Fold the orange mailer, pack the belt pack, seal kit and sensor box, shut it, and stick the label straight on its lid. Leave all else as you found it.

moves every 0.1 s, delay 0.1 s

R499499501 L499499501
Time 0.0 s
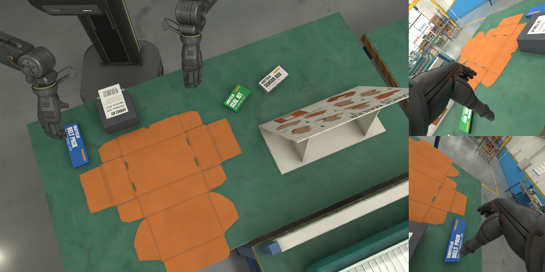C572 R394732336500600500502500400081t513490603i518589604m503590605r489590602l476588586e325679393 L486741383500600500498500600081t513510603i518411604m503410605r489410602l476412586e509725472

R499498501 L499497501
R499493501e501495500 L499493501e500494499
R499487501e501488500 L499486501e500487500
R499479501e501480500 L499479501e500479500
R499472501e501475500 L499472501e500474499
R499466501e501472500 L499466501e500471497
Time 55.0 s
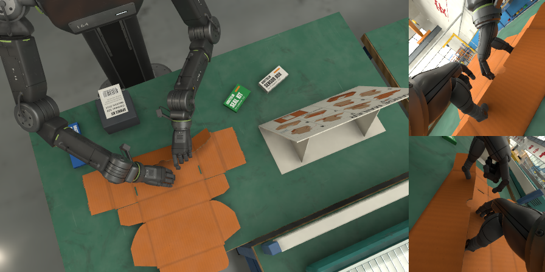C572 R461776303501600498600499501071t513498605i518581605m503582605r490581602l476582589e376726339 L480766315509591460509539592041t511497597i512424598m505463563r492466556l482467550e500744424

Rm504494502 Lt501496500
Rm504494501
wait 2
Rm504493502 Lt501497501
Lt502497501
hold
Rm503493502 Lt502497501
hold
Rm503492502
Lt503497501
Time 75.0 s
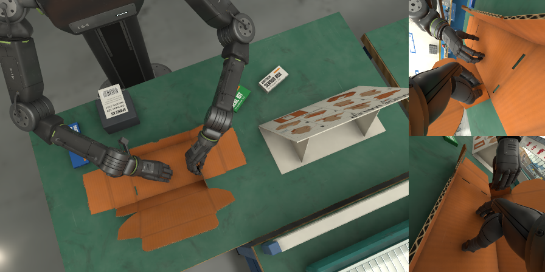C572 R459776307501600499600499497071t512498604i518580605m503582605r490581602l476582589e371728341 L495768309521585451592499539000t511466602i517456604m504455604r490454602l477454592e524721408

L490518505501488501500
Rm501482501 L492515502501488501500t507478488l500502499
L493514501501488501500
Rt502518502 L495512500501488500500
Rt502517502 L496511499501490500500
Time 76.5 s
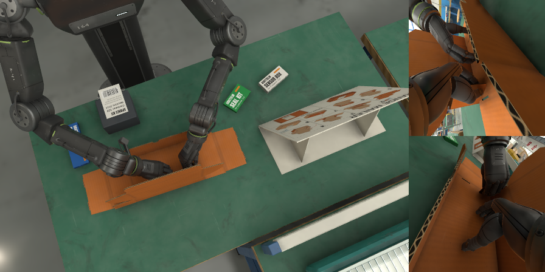C572 R459776307501600499600499497071t512498605i518580605m503581605r490581602l476582589e371728341 L491774311532584457581500559000t514465602i517455605m504455604r490455602l476455591e519729412

Rm501482501 L499510499t503494497i499509496m500501499
L499511499501499500500t503495498i499507497m500500499r501502499
Rt502514501 L499511500t503495499i500506498m500499501
Li500504499m500499501l500499500
Lt502495498i500503499m500501500
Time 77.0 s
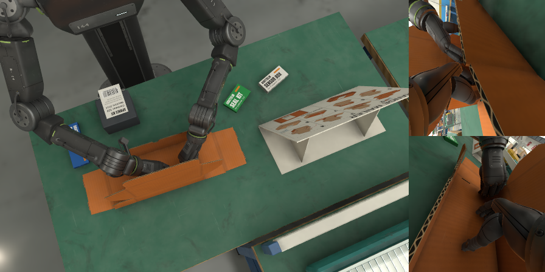C572 R459776307501600499600499497071t512498605i518580605m503581605r490581602l476582589e371728341 L490776311532584457580500560000t515468603i517457604m503454604r490456602l477455591e518729412

Lt502493498i500504499m500503499
Lt499493498i501503500
hold
Ll500499500
L501511500t501485494i500506497m500502499
Rt503513501 L501513500t502476488i500512494m500505498r500502499
R492510500502502502500t501506501i500498500m500494501r500499500l500499500 L501514500t503473486i500513493m501506497
R486496501502505501500t501513501i500493501m500495500 L502515499i501514493m501506497
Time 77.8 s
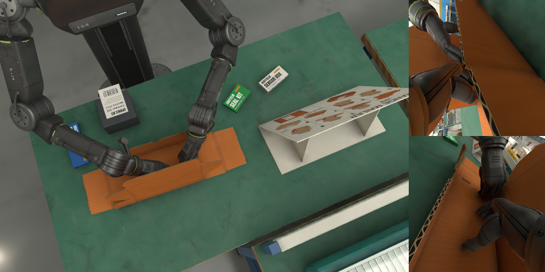C572 R459776307501600499600499497071t512498605i518580605m503581605r490581602l476582589e371728341 L490776312532584457580500560000t513468603i515458604m503457604r490457601l478453591e518730412

R479477502503509500500t502523500i500488501m500492500r500497500l500498501 L502515498i502514494
R473457502503512499500t504532496i500483500m500489499
R470443503503515497500t503527494i500483498m500490499r500496500l501497502 Lt503473486
R466442504504518496500t499483500i500507499m500502500
R464453505504521495500t499478502i500509500m500500501r500493500l500494501
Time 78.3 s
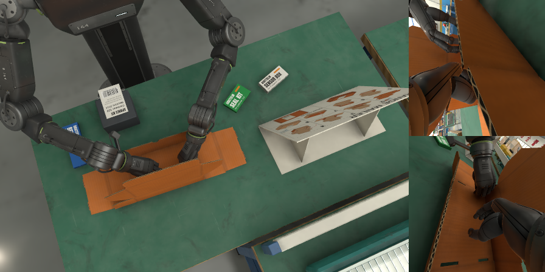C572 R451766309502600501599498486023t514530602i518562605m503570605r490578602l477579590e361727341 L490776311532584456580501560000t514468603i516459604m504458603r490458601l477453591e518730412

R463470507505523495500t499476502i500512500m500504501r500498500l500499501
R464485508506524494500t500496500i500499500m500496500r500494500l500495501
R465495509506525494500t500496500i500502500m500501500r500501500l500501500
R466499508506525493500t500499500i500500499m500500499r499500500l500499500
R466501508506525493500i500501500m500501500r500501500l500501500
